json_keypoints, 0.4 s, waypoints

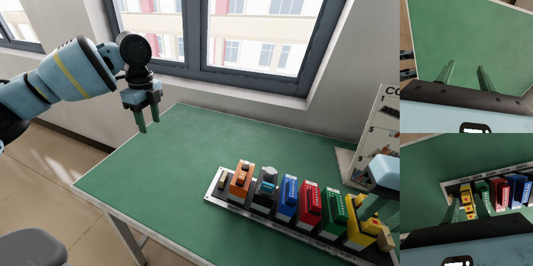R 497 -193 127, -1 0 -100, 1 100 0, 35. L 550 359 147, 1 0 -100, 100 -1 1, 53. Base. Camera 220 36 438, 73 34 -60, 42 -91 0
{"right": {"points": [498.3, -193.2, 247.4, 496.4, -220.5, 127.4, 496.8, -165.9, 127.4]}, "left": {"points": [549.4, 358.6, 267.3, 586.4, 358.4, 147.6, 513.6, 359.0, 147.2]}, "base": [0.0, 0.0, 0.000]}

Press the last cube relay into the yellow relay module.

{"right": {"points": [490.5, -151.5, 310.7, 488.4, -213.2, 190.7, 489.2, -89.8, 190.7]}, "left": {"points": [549.2, 358.6, 267.4, 586.2, 358.4, 147.6, 513.4, 359.0, 147.2]}}
